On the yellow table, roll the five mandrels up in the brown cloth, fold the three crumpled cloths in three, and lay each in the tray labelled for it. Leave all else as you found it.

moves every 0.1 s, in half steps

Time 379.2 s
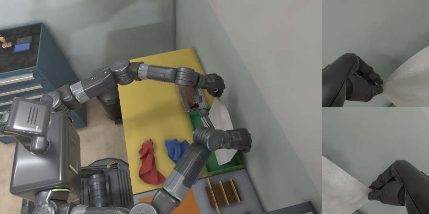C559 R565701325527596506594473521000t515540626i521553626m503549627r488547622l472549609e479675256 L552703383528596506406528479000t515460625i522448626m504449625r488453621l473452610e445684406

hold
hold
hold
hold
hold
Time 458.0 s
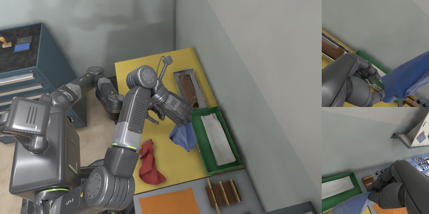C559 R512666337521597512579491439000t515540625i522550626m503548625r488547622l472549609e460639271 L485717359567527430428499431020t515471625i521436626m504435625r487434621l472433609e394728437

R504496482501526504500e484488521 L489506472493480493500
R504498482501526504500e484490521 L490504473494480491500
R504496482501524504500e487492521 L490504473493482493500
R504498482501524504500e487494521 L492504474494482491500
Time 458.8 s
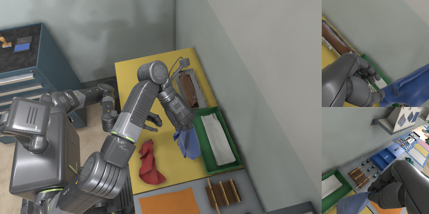C559 R514666331518598507556496418000t515540625i522550626m503548625r488547622l472549609e456636279 L483718351583515447446500416020t515471625i521436626m504435625r487434621l472433609e403746420

R503498486500520503500 L493504479497484491500
R503498486500518503500 L495504480497486491500
R502498487500518503500 L494502483497486491500
R502498487501516504500 L494504483496488493500
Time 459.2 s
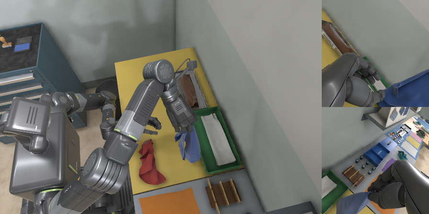C559 R515666329516598506547497412000t515540625i522550626m503548625r488547622l472549609e456637282 L483719349588510454454500411020t515471625i521436626m504435625r487434621l472433609e405753412

R502498487500516503500 L496502482496488493500
R502498487500514503500e493500515 L497502483497490494500
R503498489501514501500e489496517 L496502484497490494500
R501496490501512501500e486494517 L496502487497490494500
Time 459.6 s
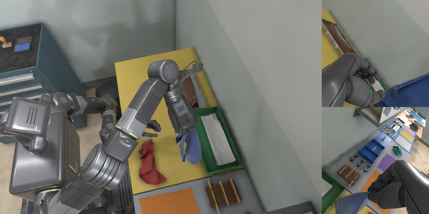C559 R516666327515599505537499407000t515540625i522550626m503548625r488547622l472549609e455638285 L482720346592505461461500408020t515471625i521436626m504435625r487434621l472433609e406756405

R500498492501512501500e489498517 L496502487497490494500
R500498492500510503500 L497500489499492496500
R500498492501510501500e493500515 L497500489499492496500
R500498492501508501500 L497500489499494496500
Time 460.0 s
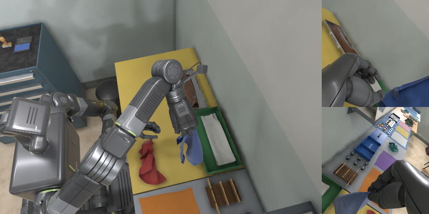C559 R516666325514599504531500405000t515540625i522550626m503548625r488547622l472549609e454638288 L482720344594502467467500406020t515471625i521436626m504435625r487434621l472433609e407759400

R500496492500508500500e491498511 L497500491499494496500
Re496500510
R497496497500502500500
hold
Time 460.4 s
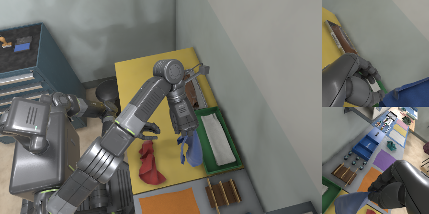C559 R516665325514599504528500404000t515540625i522550626m503548625r488547622l472549609e452637289 L482720344595500469469500405020t515471625i521436626m504435625r487434621l472433609e407760398

R499498499
hold
hold
hold
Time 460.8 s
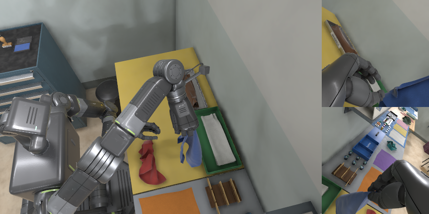C559 R516666325514599504528500404000t515540625i522550626m503548625r488547622l472549609e453637289 L482720344595500469469500405020t515471625i521436626m504435625r487434621l472433609e407760398

hold
hold
hold
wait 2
Le518486513
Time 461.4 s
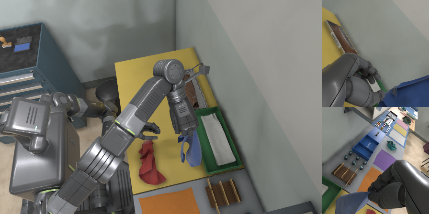C559 R516666325514599504529500404000t515540625i522550626m503548625r488547622l472549609e453637289 L482720344595500469469500405020t515471625i521436626m504435625r487434621l472433609e407760398

Le539464529
Le558444539
L500498497e560436539
Le562432534
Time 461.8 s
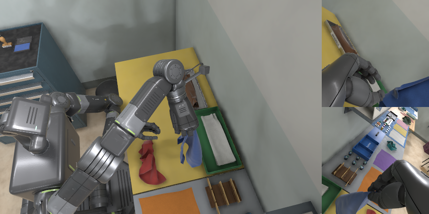C559 R516666325514599504528500404000t515540625i522550626m503548625r488547622l472549609e453637290 L482720344595500469469500405020t515471625i521436626m504435625r487434621l472433609e416751404

Le559430529
Le558428525
Le555426519
Le549430513
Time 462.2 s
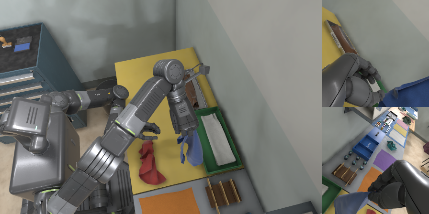C559 R516666325514599504528500404000t515540625i522550626m503548625r488547622l472549609e453637289 L482721344595500469469500405020t515471625i521436626m504435625r487434621l472433609e427737409

Le538444507
L499498499
hold
hold
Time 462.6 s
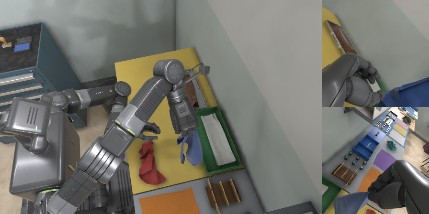C559 R516666325514599504528500404000t515540625i522550626m503548625r488547622l472549609e453637289 L482721344595500469469500405020t515471625i521436626m504435625r487434621l472433609e432730410

L500496497497500500500
L501498496493498501500e494516491
L504498493490496501500e493526484
L507498493489496503500e490530482
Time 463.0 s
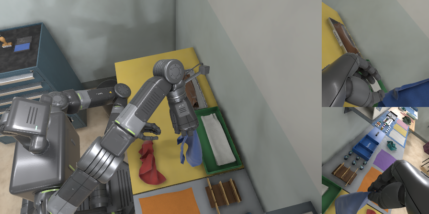C559 R516665325514599504528500404000t515540625i522550626m503548625r488547622l472549609e452637289 L482721343595500470470496405020t515471625i521436626m504435625r487434621l472433609e431733408

L509496494486494503500e493528479
L510498493484494504500e493530476
L511498492482494504500e492538469
L513498490479494504500e486544463
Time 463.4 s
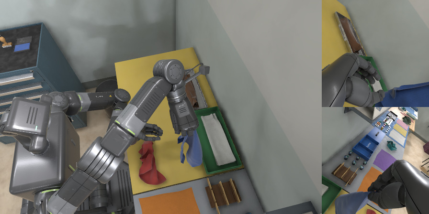C559 R516666325514599504528500404000t515540625i522550626m503548625r488547622l472549609e453637289 L485720342596499474474484405020t515471625i521436626m504435625r487434621l472433609e429739403

L514496492476492504500e485546456
L514496492476492504500e483544452
L514496492477492505500e483544449
L514498492477492505500e482542445
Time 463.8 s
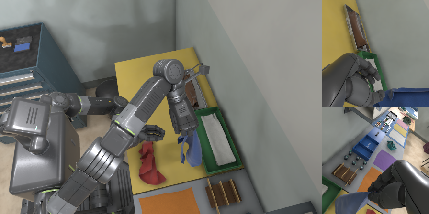C559 R516665325514599504528500404000t515540625i522550626m503548625r488547622l472549609e452637289 L487720342597498478478472407020t515471625i521436626m504435625r487434621l472433609e427746396

L500498500500500500500
L500498500
hold
hold
hold
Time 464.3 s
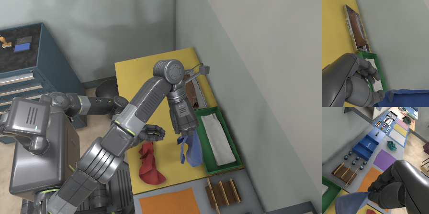C559 R516666325514599504529500404000t515540625i522550626m503548625r488547622l472549609e453638290 L488720342598498478478472406020t515471625i521436626m504435625r487434621l472433609e427746396

L499498499
Le507490504
hold
Le511482509
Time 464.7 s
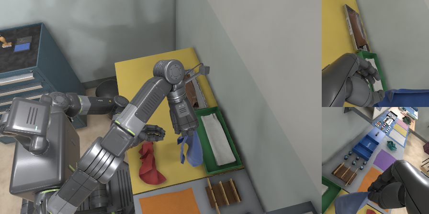C559 R516666325514599504528500404000t515540625i522550626m503548625r488547622l472549609e453638290 L488720342597498478478472407020t515471625i521436626m504435625r487434621l472433609e428745397

hold
hold
hold
hold
R497496497 L499496499
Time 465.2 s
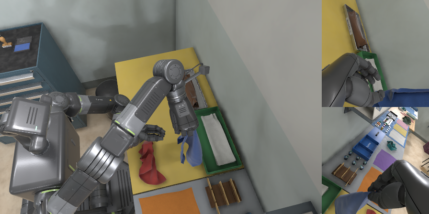C559 R516665325514599504528500404000t515540625i522550626m503548625r488547622l472549609e452637289 L488720342597498478478472407020t515471625i521436626m504435625r487434621l472433609e429744398

R496486499e497492503 L499486499e486508491
R494470497e493480504 L497472497e469508483
R493454499e489466508 L494456497e455500477
R494444497500500497500e487462513 L494444497500500497500e452488474
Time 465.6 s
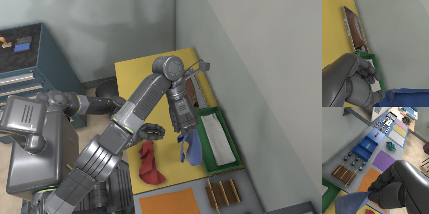C559 R516661325514599504528500404000t515540625i522550626m503548625r488547622l472549609e451634290 L488715342597498478478472407020t515471625i521436626m504435625r487434621l472433609e424744395

R496436499e487466521 L496434499e455484469
R499442499e490472521 L499442499e462480473
R501450499e493472521 L500450500e466476477
R501456499e494472517 L500456500e468472481
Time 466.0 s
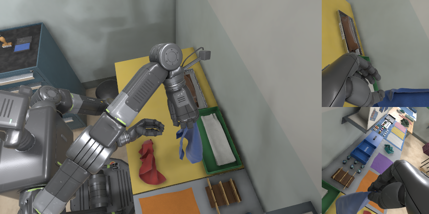C559 R515650325515599504529500404000t515540625i522550626m503548625r488547622l472549609e449627294 L487704342597498478478472407020t515471625i521436626m504435625r487434621l472433609e417740390

R499456499e493470515 L499456499e469472480
R499456499e493472515 L497454497e470472479
R499454499500500500500e493476521 L499456499e476466484
R499456499e496476521 L499456499501500501500e483458491
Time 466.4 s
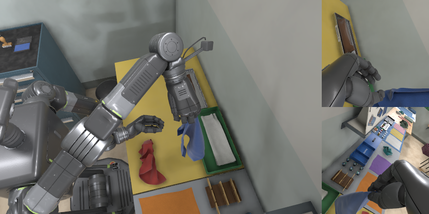C559 R516642325514599504529500404000t515540625i522550626m503548625r488547622l472549609e447622297 L487697341597497478478472407020t515471625i521436626m504435625r487434621l472433609e411735386

R500458500e494476520 L500456500e490454499
R500460500e496476518 L499458499e493452501
R501466499500500500500e497468508 L499466499e490454504
R499478499e499466499 L499478499e489464506
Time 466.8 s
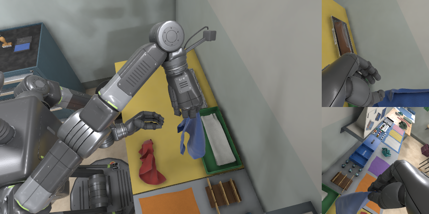C559 R516635325514599504529500404000t515540625i522550626m503548625r488547622l472549609e447617300 L488689342597498478478472406020t515471625i521436626m504435625r487434621l472433609e410726386

Re500480494 Le493482504
hold
hold
L499496499
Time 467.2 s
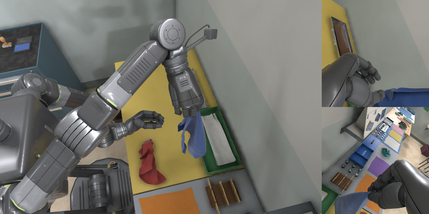C559 R516633325514599504528500404000t515540625i522550626m503548625r488547622l472549609e447615300 L488687342597498478478472406020t515471625i521436626m504435625r487434621l472433609e409724386

hold
R497496497
hold
hold
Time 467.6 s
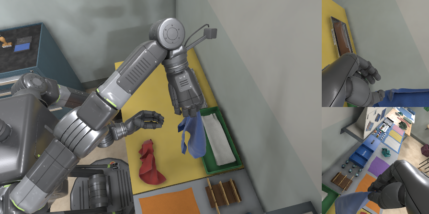C559 R516633325514599504529500404000t515540625i522550626m503548625r488547622l472549609e447614299 L488687342597498478478472406020t515471625i521436626m504435625r487434621l472433609e409724386

hold
hold
hold
hold
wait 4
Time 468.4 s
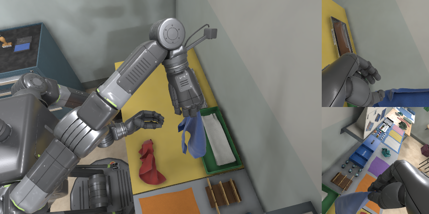C559 R516633325514599504529500404000t515540625i522550626m503548625r488547622l472549609e447614299 L488687342597498478478472406020t515471625i521436626m504435625r487434621l472433609e409724386

L500498497496500501500
L501498496491498503500
L506498494487498504500
L509498492486498503500
